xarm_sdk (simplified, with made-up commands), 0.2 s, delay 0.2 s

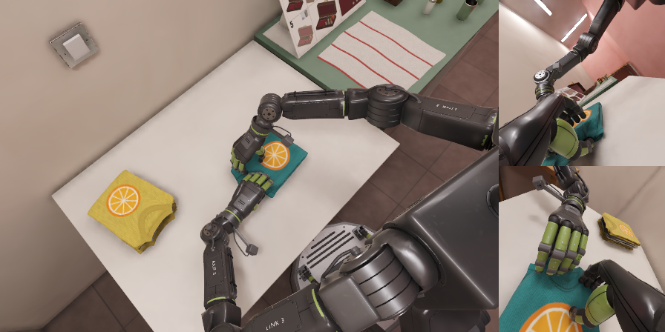R 477 192 28, -10 -7 -99, -2 100 -7, 46, tips 15 16 124, 21 77 125, 3 77 126, -12 78 121, -28 79 109. L 383 206 36, 23 -66 -71, -25 67 -70, 39, tips 15 -20 124, 21 -73 126, 4 -74 126, -13 -72 122, -28 -74 109. Base. Camera 109 400 942, 37 -20 -91, -55 -84 -4
right.set_servo_cartesian([477.1, 191.5, 27.9, -176.1, -5.7, -179.3])
right.set_gripper_position(408)
right.move_thumb(14.8, 16.3, 124.3)
right.move_index(20.6, 77.4, 125.1)
right.move_middle(3.5, 77.4, 125.7)
right.move_ring(-12.4, 77.8, 121.4)
right.move_little(-27.9, 79.2, 109.2)
left.set_servo_cartesian([383.5, 205.9, 35.6, -135.6, -0.4, -160.2])
left.set_gripper_position(343)
left.move_thumb(15.1, -19.8, 124.3)
left.move_index(21.3, -73.4, 125.6)
left.move_middle(3.5, -73.6, 125.6)
left.move_ring(-12.7, -72.3, 121.9)
left.move_little(-28.1, -74.4, 109.3)
base.move(0.0, 0.0, 0.0)

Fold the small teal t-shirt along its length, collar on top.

right.set_servo_cartesian([477.1, 191.6, 27.4, -176.1, -5.7, -179.3])
right.set_gripper_position(410)
right.move_thumb(14.3, 16.2, 124.0)
right.move_index(20.6, 77.5, 125.1)
right.move_middle(3.2, 78.1, 126.1)
right.move_ring(-12.3, 78.1, 121.5)
right.move_little(-27.8, 79.0, 109.2)
left.set_servo_cartesian([380.8, 205.9, 33.9, -135.6, -0.4, -160.2])
left.set_gripper_position(255)
left.move_thumb(15.2, -23.9, 124.1)
left.move_index(21.3, -68.1, 125.3)
left.move_middle(3.9, -68.6, 125.3)
left.move_ring(-12.7, -65.5, 121.9)
left.move_little(-27.2, -67.4, 109.3)
